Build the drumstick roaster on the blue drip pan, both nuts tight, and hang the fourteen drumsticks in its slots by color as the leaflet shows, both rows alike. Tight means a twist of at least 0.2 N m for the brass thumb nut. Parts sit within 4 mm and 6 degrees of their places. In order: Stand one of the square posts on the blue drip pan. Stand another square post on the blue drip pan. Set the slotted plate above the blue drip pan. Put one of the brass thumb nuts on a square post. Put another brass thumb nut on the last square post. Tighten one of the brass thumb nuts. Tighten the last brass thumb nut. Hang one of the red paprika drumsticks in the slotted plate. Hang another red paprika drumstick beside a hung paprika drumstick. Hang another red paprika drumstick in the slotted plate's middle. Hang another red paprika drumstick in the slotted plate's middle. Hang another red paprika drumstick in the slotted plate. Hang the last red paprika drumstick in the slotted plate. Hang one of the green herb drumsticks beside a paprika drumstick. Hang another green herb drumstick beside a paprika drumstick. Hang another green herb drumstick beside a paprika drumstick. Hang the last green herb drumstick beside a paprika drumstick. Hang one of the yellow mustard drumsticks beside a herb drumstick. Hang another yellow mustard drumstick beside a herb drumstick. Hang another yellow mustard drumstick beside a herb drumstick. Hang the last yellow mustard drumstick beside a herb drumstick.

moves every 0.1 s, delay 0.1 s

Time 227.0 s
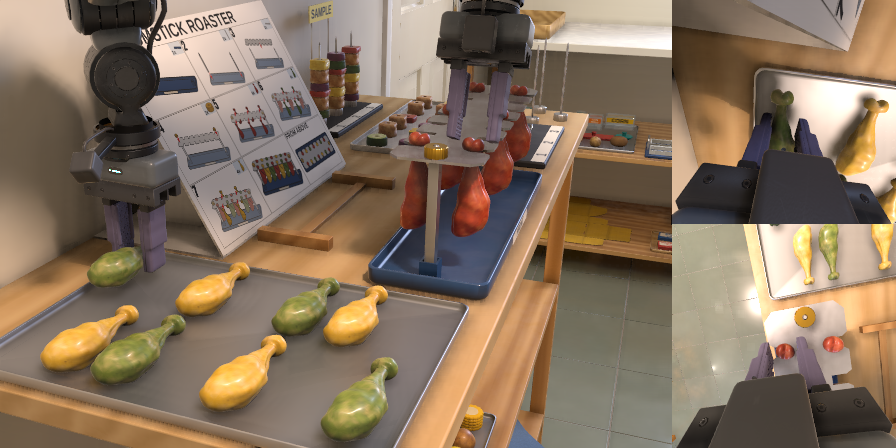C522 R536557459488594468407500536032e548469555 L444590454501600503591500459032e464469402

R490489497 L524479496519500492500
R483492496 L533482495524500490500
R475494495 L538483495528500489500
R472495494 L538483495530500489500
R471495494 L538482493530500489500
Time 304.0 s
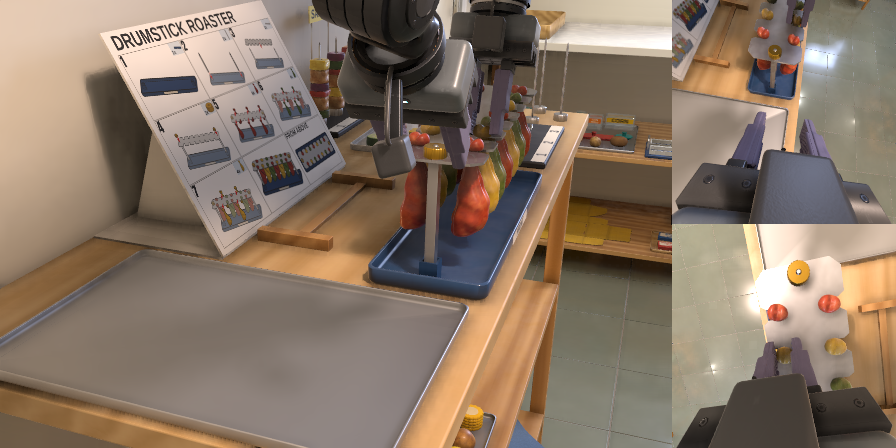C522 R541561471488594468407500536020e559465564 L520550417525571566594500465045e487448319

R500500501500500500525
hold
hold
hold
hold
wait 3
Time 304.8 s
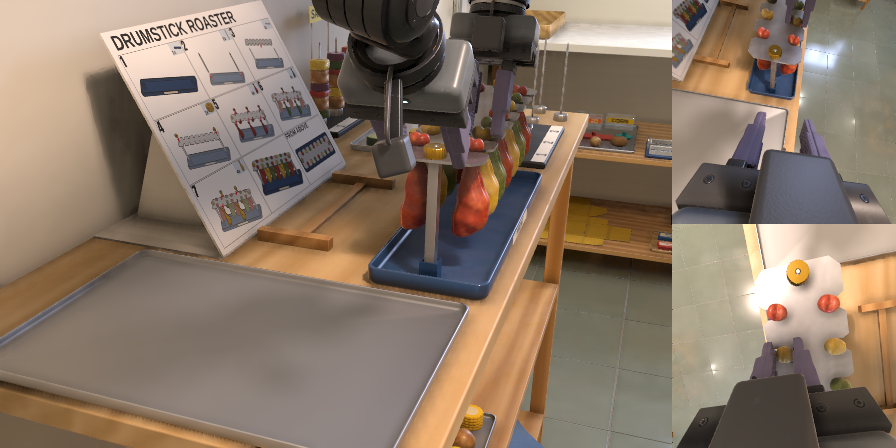C522 R541561471488594468407500536045e559465564 L520550417525571566594500465045e487448319

hold
hold
R500498500
R500495500
R500490503501500500500
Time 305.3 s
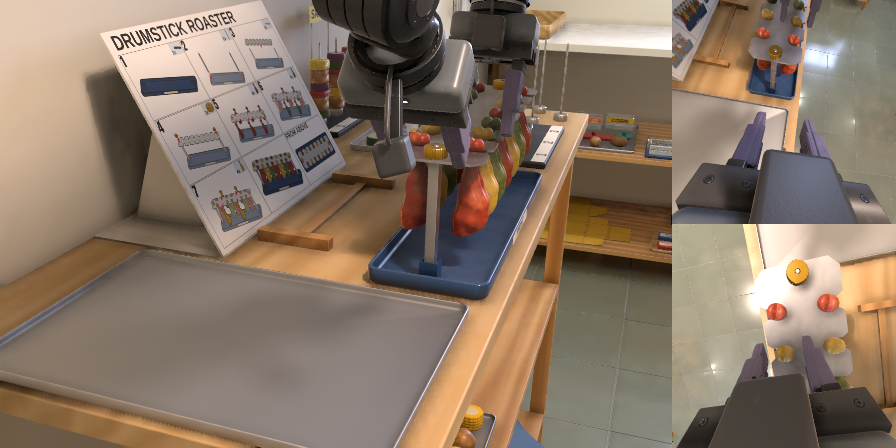C522 R541560471488594468407500536045e559464564 L520550417525571566594500465045e487448319

R499485507502500499500e493487503
R497483517505500498500
R496482529508500497500
R494483540510500496500
R493485550513500495500e493469508
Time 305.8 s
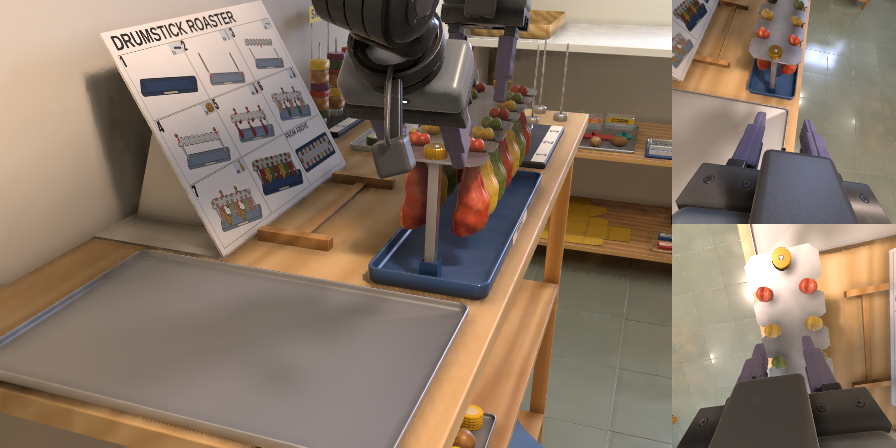C522 R539550483492597479407500536045e556453568 L520550417525571566594500465045e487448319

R492487552514500495500e493470507
R493489548512500495500e496474504
R495492538510500495500
R497494526507500497500
R498497514504500498500
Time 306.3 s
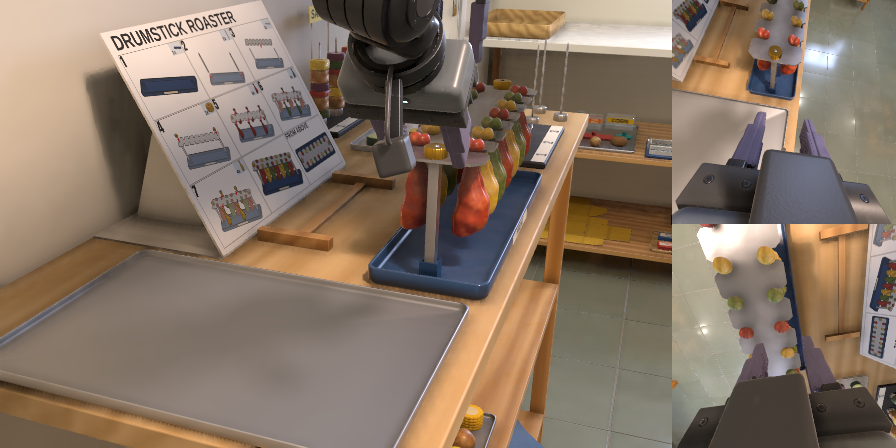C522 R535545506499600498407500536045e555441571 L520550417525571566594500465045e487448319

R500499506502500499500
R499500501
hold
hold
hold
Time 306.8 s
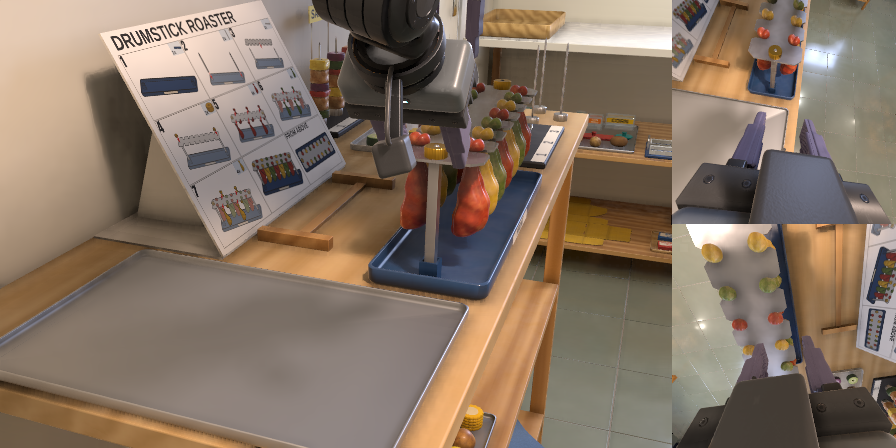C522 R535544507500600500407500536045e554440570 L520550417525571566594500465045e487448319

hold
hold
hold
hold
hold
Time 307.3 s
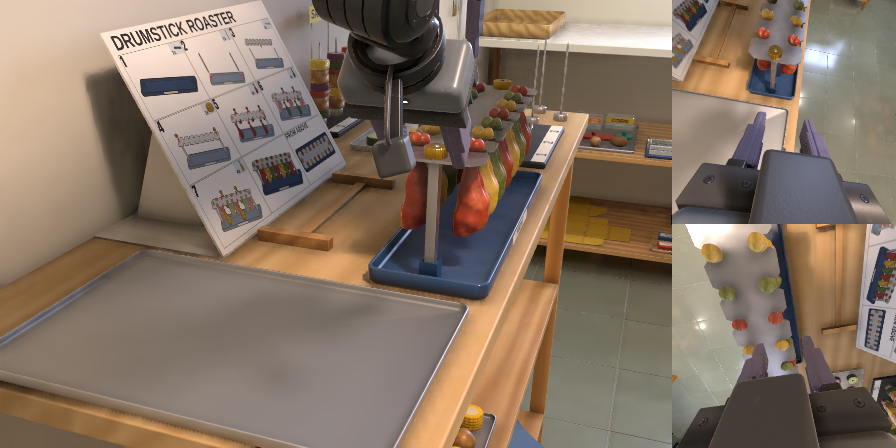C522 R535544507500600500407500536045e554440570 L520550417525571566594500465045e487448319

done
